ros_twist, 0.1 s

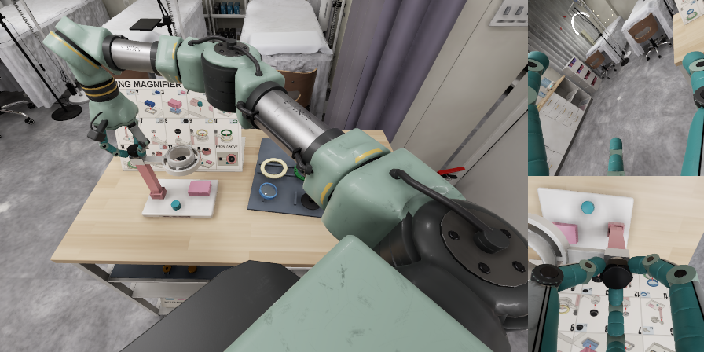R 630 -83 1017, 0 0 -100, 91 42 1, 29, tips 0 -22 145, 19 12 145, -20 11 146. L 258 476 1121, 96 -27 -10, -28 -94 -19, 142, tips 0 82 147, 71 -41 147, -71 -41 147. Base. Head -40 49. Camera 83 -48 1420, 50 -42 -75, -64 -77 0

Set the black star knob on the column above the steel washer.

right_twist: {linear: {x: 0.000, y: 0.000, z: 0.000}, angular: {x: 0.00, y: 0.00, z: 0.00}}
right_gripper: {position: 0.029}
right_thumb: {thumb_x: 0.000, thumb_y: -0.022, thumb_z: 0.001}
right_index: {index_x: 0.021, index_y: 0.011, index_z: 0.001}
right_middle: {middle_x: -0.021, middle_y: 0.011, middle_z: 0.001}
left_twist: {linear: {x: 0.000, y: 0.000, z: 0.000}, angular: {x: 0.00, y: 0.00, z: 0.00}}
left_gripper: {position: 0.142}
left_thumb: {thumb_x: 0.000, thumb_y: 0.000, thumb_z: 0.000}
left_index: {index_x: 0.000, index_y: 0.000, index_z: 0.000}
left_middle: {middle_x: 0.000, middle_y: 0.000, middle_z: 0.000}
cmd_vel: {linear: {x: 0.000, y: 0.000}, angular: {z: 0.00}}
head: {pan: 0.00, tilt: 0.00}
